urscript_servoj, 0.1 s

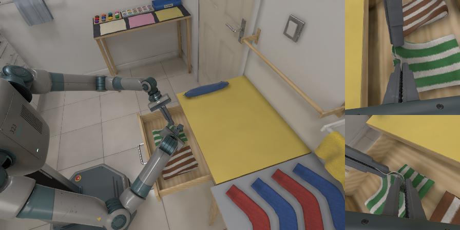R joints 37 15 -36 87 57 -68 9, 698 18 745, 29 67 -68, 51 -71 -48, 11. L joints 43 30 -46 89 68 -67 -60, 694 91 742, 25 -58 -77, -95 1 -32, 3. Torso joints 646. Base. Camera 582 -583 1641, 12 63 -77, 95 -29 -9
servoj([0.6413, 0.2601, -0.6237, 1.5144, 0.9991, -1.1827, 0.1612]) # right
rq_move(234) # right
servoj([0.7518, 0.5160, -0.7973, 1.5482, 1.1859, -1.1651, -1.0472]) # left
rq_move(249) # left
set_torso([0.646])
set_base([0.000, 0.000, 0.0000])

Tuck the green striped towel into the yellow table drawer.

servoj([0.6400, 0.2317, -0.6072, 1.4582, 0.9626, -1.1731, 0.2504]) # right
rq_move(244) # right
servoj([0.7563, 0.4944, -0.8095, 1.4955, 1.1616, -1.1414, -1.0754]) # left
rq_move(255) # left
